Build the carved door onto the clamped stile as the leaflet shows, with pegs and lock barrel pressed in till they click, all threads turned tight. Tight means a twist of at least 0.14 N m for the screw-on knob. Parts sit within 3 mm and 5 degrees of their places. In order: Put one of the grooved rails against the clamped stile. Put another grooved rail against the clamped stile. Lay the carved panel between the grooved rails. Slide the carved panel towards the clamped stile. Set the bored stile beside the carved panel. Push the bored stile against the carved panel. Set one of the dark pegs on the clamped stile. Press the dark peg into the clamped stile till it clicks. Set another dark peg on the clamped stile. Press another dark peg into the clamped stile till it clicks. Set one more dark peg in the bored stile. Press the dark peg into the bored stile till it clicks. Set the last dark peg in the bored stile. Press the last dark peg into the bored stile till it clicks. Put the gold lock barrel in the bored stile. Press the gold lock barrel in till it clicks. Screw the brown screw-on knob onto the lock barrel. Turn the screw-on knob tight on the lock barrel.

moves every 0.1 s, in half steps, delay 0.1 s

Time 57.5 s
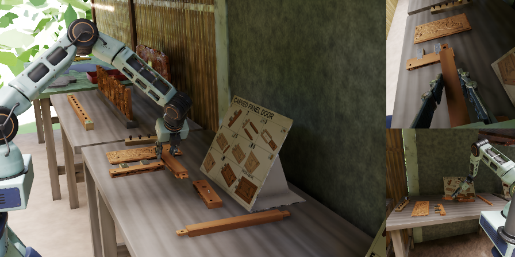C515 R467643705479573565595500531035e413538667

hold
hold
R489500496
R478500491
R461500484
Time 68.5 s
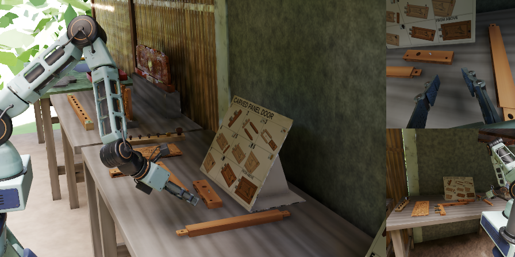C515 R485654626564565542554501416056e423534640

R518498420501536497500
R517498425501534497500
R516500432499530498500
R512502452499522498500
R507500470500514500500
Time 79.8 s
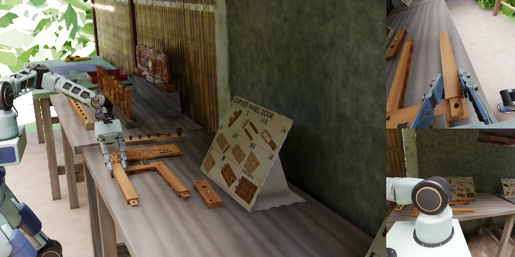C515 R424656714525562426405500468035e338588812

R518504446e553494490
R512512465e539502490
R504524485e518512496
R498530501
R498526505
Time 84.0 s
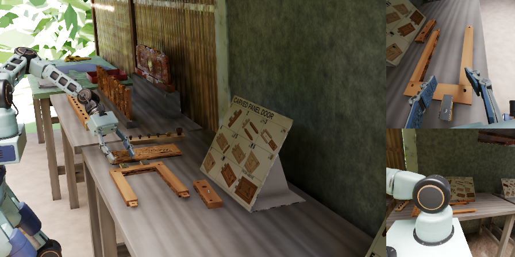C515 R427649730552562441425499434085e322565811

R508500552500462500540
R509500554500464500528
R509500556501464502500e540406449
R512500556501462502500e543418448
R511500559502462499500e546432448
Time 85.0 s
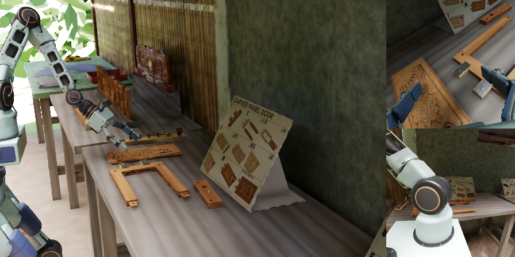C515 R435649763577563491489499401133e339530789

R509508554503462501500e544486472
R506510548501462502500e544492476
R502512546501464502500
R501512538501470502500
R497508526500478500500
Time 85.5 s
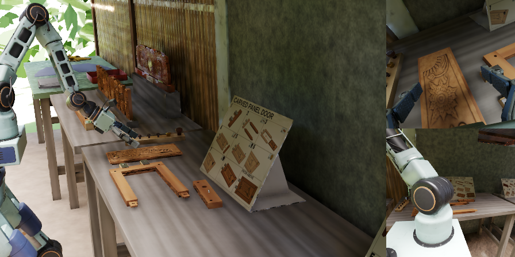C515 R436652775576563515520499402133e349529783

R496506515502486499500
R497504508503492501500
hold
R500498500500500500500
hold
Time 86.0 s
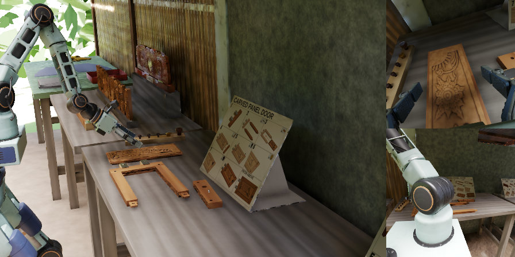C515 R436653778574563523529500404133e352529782

hold
hold
hold
R504508503
R508518507
R512528512500502500500
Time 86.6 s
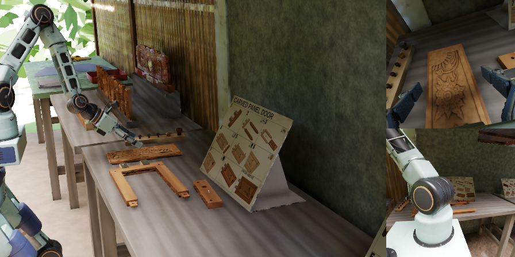C515 R437654779574563522529500404133e352531784

R514536515
R516536514500502500500
R516530510
R512520507
R509510505
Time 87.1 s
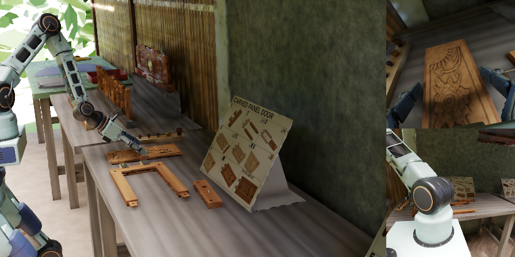C515 R441663782575563521527500404133e356540789

hold
R500502500
R500500500500500500480
R500500500
hold
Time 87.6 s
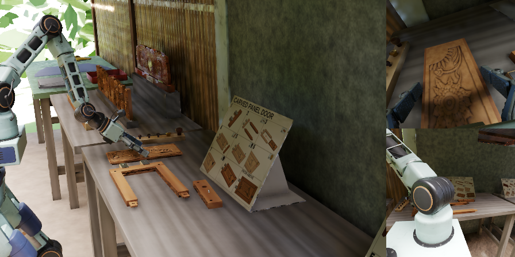C515 R441663782575563521527500404128e357540790

hold
hold
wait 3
R500494500
R499486498
R501474493500504500500
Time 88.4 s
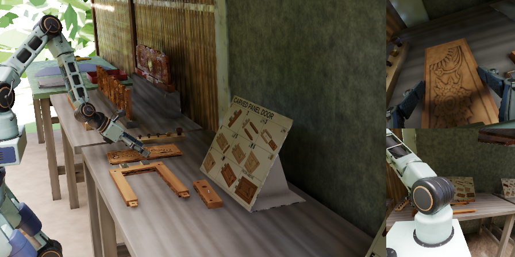C515 R441662782575563521527500404123e356539789

R503462483500508500500
R508452467500516500500
R510452448499524498500e480462477
R511462432501530497500e483474484
R514472420502534499500
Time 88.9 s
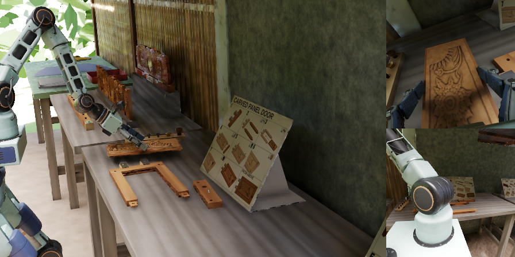C515 R443652773577563509513499401123e351530784

R518482413500536500500
R517490412499536498500
R517496412499536498500
R517498407500536500500
R516498410500536500500e520518508
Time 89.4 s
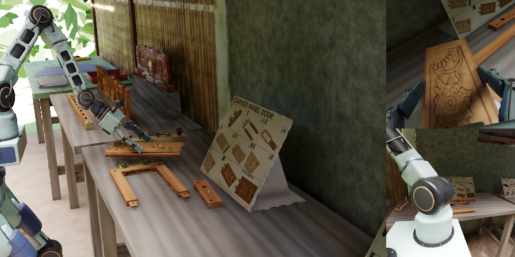C515 R447649749576563484479500402123e352532785

R515498408499536498500e521524512
R516498410499536498500e522530514
R517498407498536501500
R516496410500534500500
R514496411499536498500
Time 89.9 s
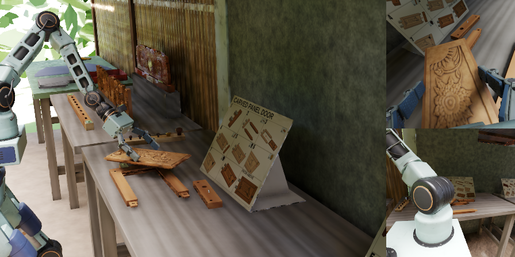C515 R451649721564563457445500417123e359540788

R515498408499536498500
R517498412499536498500
R516498410500536500500
R515500412500534500500
R513506413499534498500
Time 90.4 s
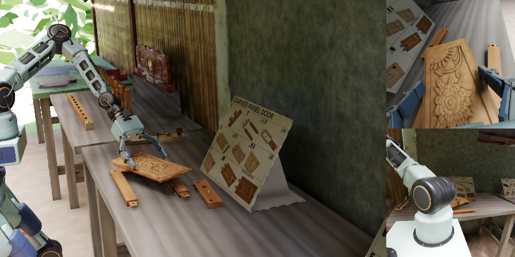C515 R455649696545564438419500441123e371555790

R512516416499534498500e553590499
R511524423497532499500e551596495
R513528436497528499500e548586485
R507520456499520498500e531556487
R502514472499512498500
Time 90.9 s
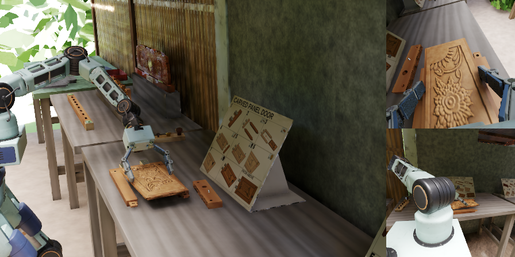C515 R457655678527563427406499465123e383576787

R500506487
hold
R499496503500500500500
R499496503
hold
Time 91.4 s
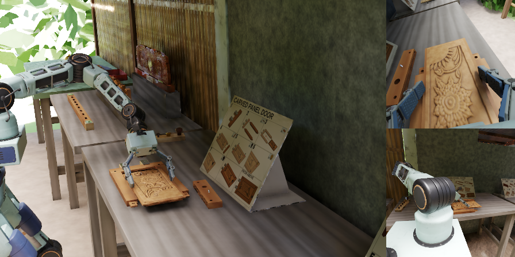C515 R457656675525563426405500468123e384578786

hold
hold
R508498476
R519498448
R529498423
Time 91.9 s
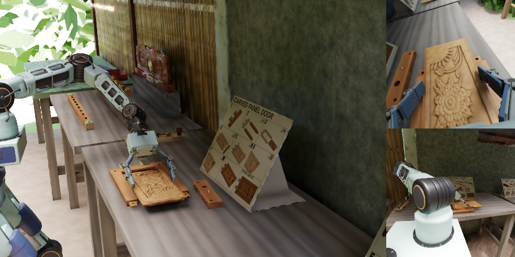C515 R459657670524562426405499468123e388578782

R534496414
R535496407e553490423
R534498410e548492421
R536496406e545496415
R535496409501498497500e541502415
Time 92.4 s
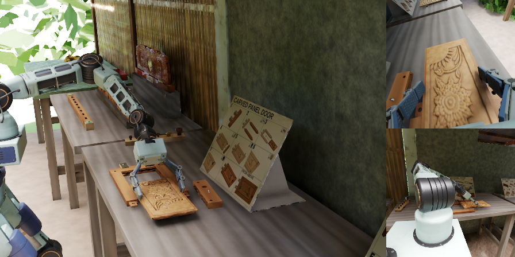C515 R468656644524563426405499469123e402576760

R535498409
R534498414
R526506436500498500500
R516514461
R506520486
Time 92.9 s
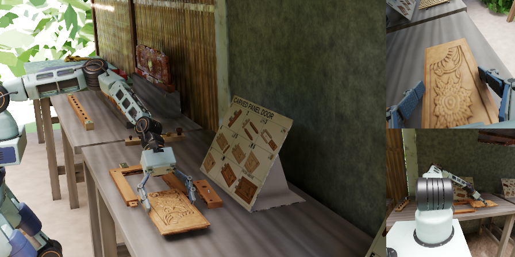C515 R475658624525563426405499468123e408580740

R502524499
R499518503
R499512503
R499504503
hold
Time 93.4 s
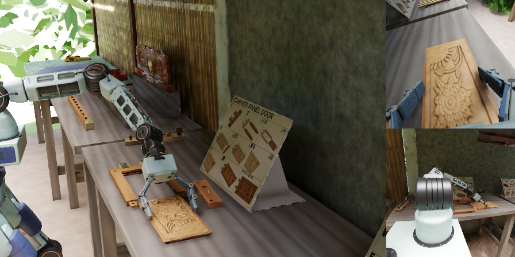C515 R475662624525562426405500467123e409583740

hold
R498504505
R495502512
R492502520
R492502524
R494502521
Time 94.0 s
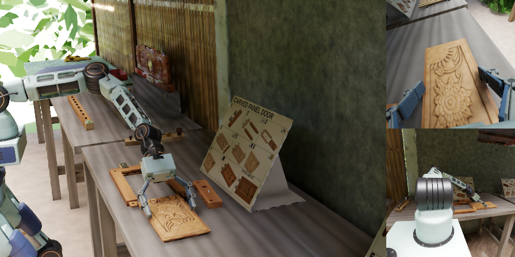C515 R474662628526562426406500467123e408582743

R494502514
R495502509
hold
hold
R500502500
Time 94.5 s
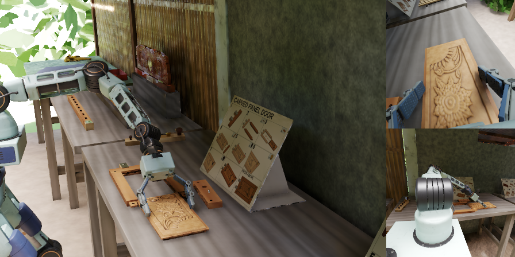C515 R473662630525563426406500467123e408581745

R499502503
R496502511
R493502521
R488502535e490502534
R483500546
R481500552
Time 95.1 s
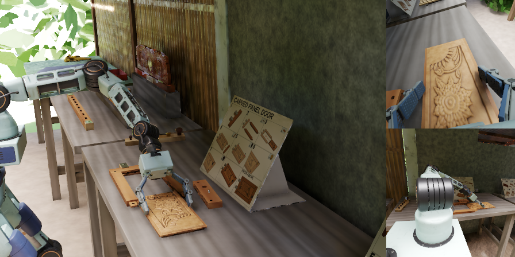C515 R471662637526563426406500467123e406580752

R481500552
R483500551
R484500548
R487500537
R490500525
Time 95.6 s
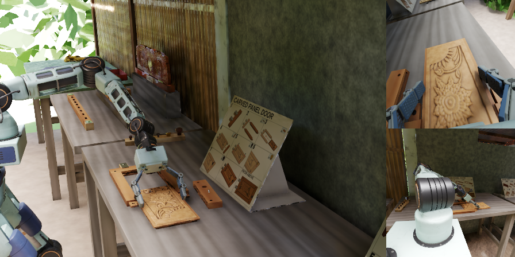C515 R466662650526563426406500467123e401579764

R495500512
hold
hold
R500500500500500500510
hold
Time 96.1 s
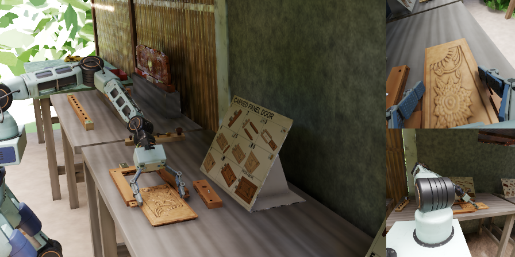C515 R466662651525563426406500467126e400579765

hold
hold
hold
R500494500
R501484502
R498470505500498500500
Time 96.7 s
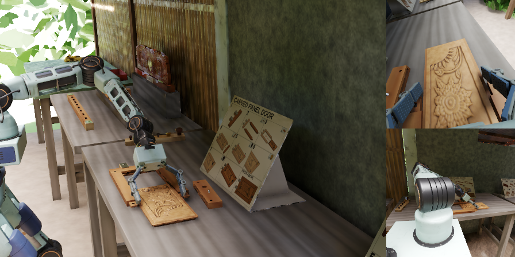C515 R466661651525563426406500467133e400578765

R495460512500494500500e487458509
R488456526500484500500e478430509
R484460539500474500460
R479466553500468500460
R480474559500466500460
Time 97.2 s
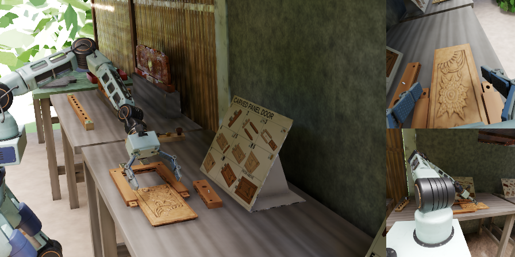C515 R463650660538563432413500451126e393555765

R483484566500464500460
R486494571500464500460e465424470
R487498573501464502460e470442475
R488500575501462502460e474448470
R488500571500464500460e480454468
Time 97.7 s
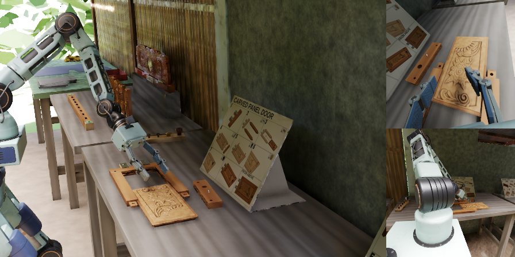C515 R459648682561562451438499422049e384535757

R487502573500464500460e481462469
R489500572503464501460e482468473
R487500573503462501472e485472474
R486502571501462502500e488476475
R488502571500464500500e489482478
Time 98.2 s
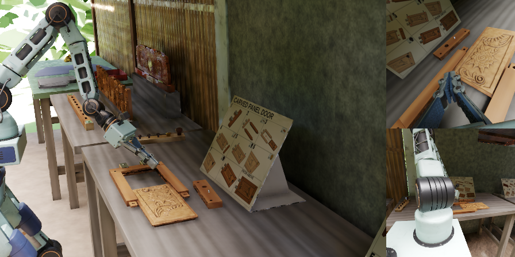C515 R456648700573563472465499406000e379527751

R489500572500462500500
R487500573501462502500
R486502571503464501500
R489502563502468499500
R492502546500476500500
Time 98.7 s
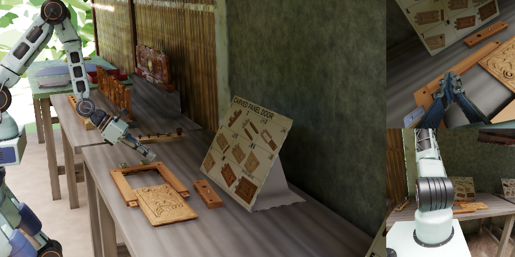C515 R453649719578563498497500400000e377524748

R495500531500484500500
R496500515501490502500
R498500505501496502500
R500500500
hold
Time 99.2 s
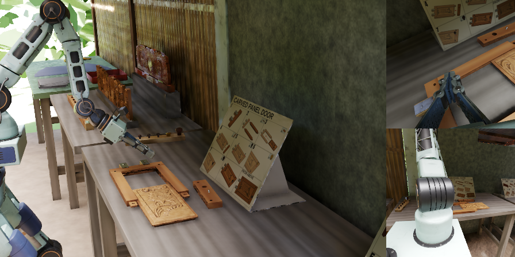C515 R452648724577563504505500400000e376523747

hold
B500499500
B501497500
B501495500
B501494500
B501492500
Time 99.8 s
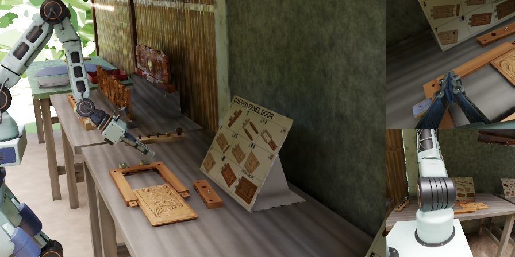C515 R453649722577563504505500400000e377523745

B502490500
B503488500
B503486500
B503485500
B503483500
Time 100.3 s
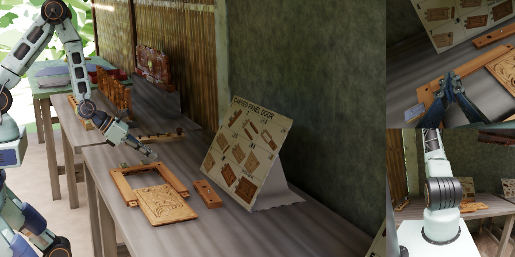C515 R456649716577563504505500400000e380523739

B504482500
B504479500
B504478500
B505477500
B505475500
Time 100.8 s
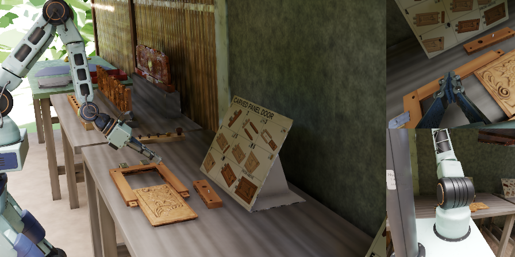C515 R460648705577563504505500400000e384523728

B505474500
B505472500
B506471500
B506469500
B507468500
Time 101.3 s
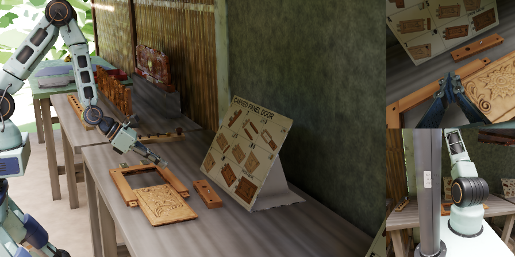C515 R466649690577563504505500400000e390523713

B507468500
B507466500
B506466500
B507465500
B507464500
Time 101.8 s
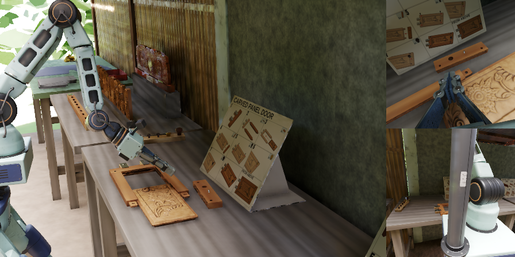C515 R473648673577563504505500400000e397523696

B508462500
B508461500
B508461500
B508461500
B508460501
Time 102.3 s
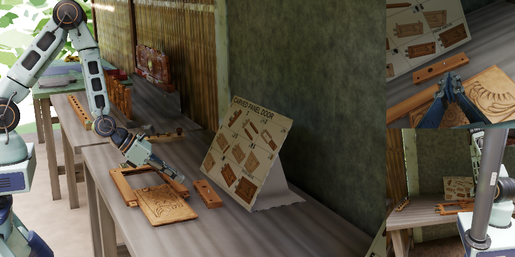C515 R482649651577563504505500400000e405523676

B508460501
B508459500
B508459500
B508459500
B508460500
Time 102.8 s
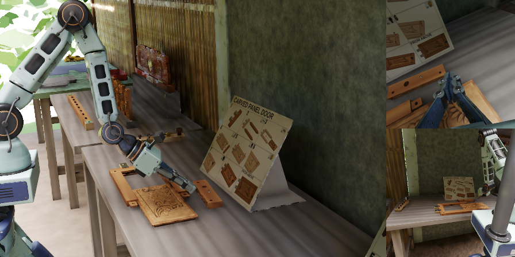C515 R490649632577563504505500400000e414523655

B508459500
B508459500
B508459500
B508459500
B508459500
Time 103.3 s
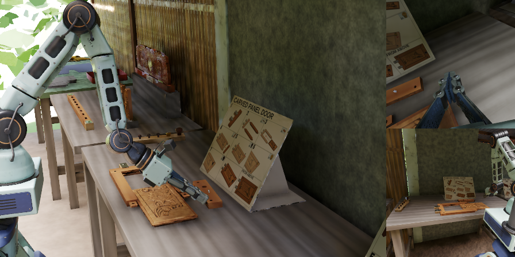C515 R498649611577563504506500400000e422523634

B508460500
B508462500
B508462500
B507463500
B507463500
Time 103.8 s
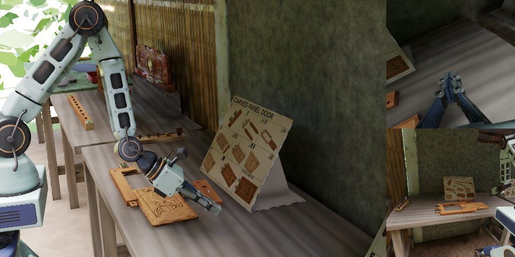C515 R507649590577563504506500400000e430523614

B507464500
B507465500
B507465500
B507467500
B507469500
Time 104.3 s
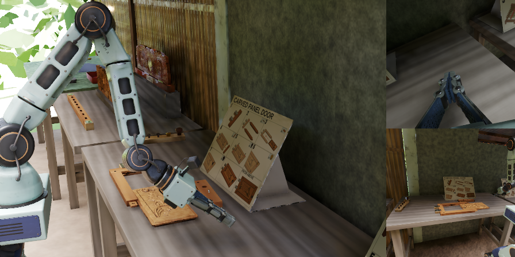C515 R514649573577563504505500400000e438523597

B506469500
B506470500
B505472500
B505474500
B505475500
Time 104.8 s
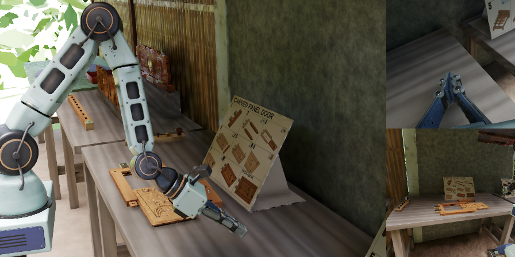C515 R520648557577563504506500400000e444523582

B505476500
B505478500
B504480500
B504481500
B503482500
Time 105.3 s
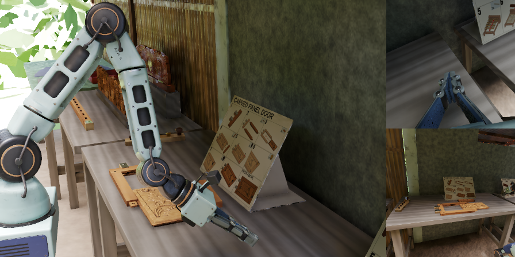C515 R525649547577563504505500400000e449523571

B503484500
B503486500
B503488500
B502490500
B501492500
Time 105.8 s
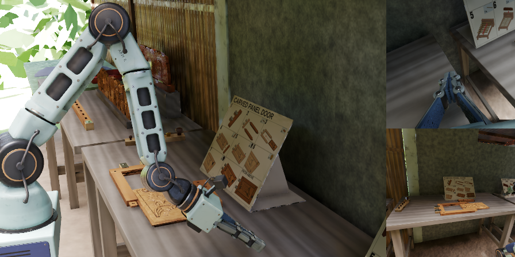C515 R528649541577563504506500400000e451523564

B501493500
B501495500
B501497500
hold
hold
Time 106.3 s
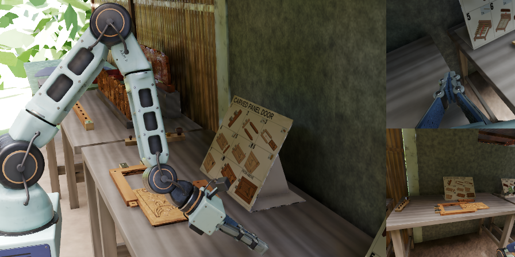C515 R528649538577563504506500400000e452523561

R496500511500496500500
R492500524500490500500
R486500540500482500500
R484500553500474500500
R480500559500468500500
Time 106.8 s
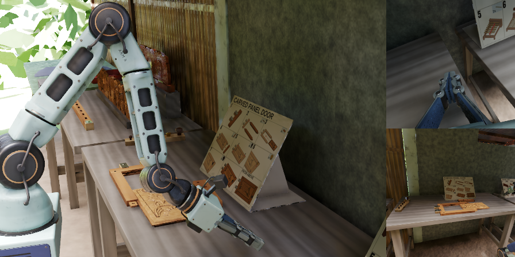C515 R526649547576563514518499402000e451523562

R477500562500464500500
R475498562502462499500
R472498561503462501500
R468500558501464502500
R465500560500464500500
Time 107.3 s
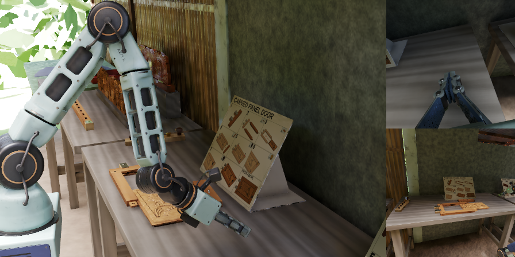C515 R519648563567563538550500413000e451522560

R460500560500464500500
R457500561501462502500
R452500561503462501500
R450500560502464499500
R444500563500462500500
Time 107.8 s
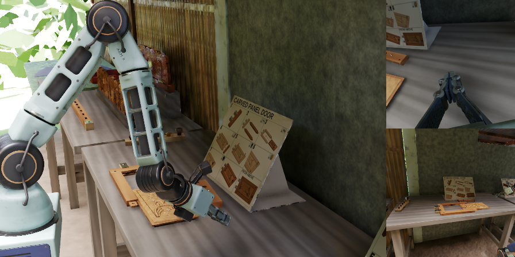C515 R507649580551563559576500435000e451522560

R441500562500462500500
R441500558501464502500
R438502560501462502500
R440504559501462502500
R441510556501464502500
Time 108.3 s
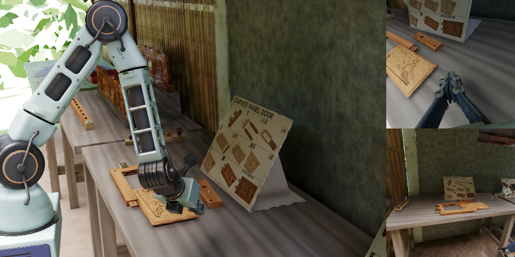C515 R491649597526564572594500466000e449521563

R449518554502464499500
R456526555502464499500
R467534547500468500500
R476536538500474500500
R486536527501484502500
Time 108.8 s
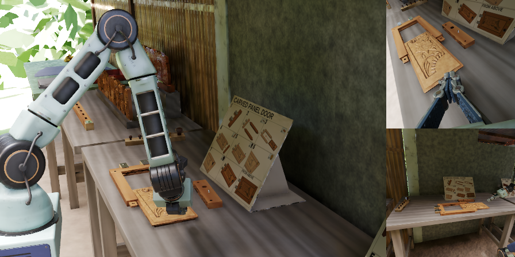C515 R481656611504563577600500495000e454529569

R492532515501492502500
R498522505
R500514500
R500506500
hold
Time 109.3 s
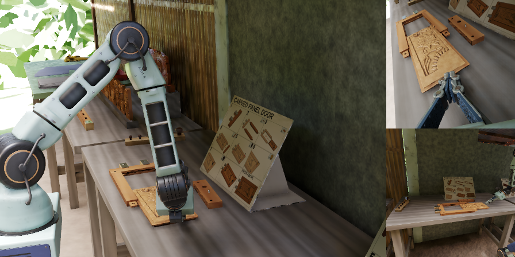C515 R480662613500563578600501499000e458534572

hold
hold
R496502506
R494502514
R487502529
R485500541
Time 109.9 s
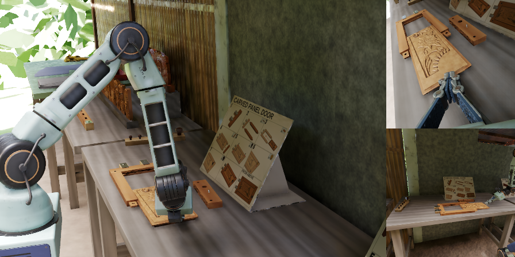C515 R478662616501563578600501499000e457534573

R481500547
R480500550
R480500550
R480500550
R480500550
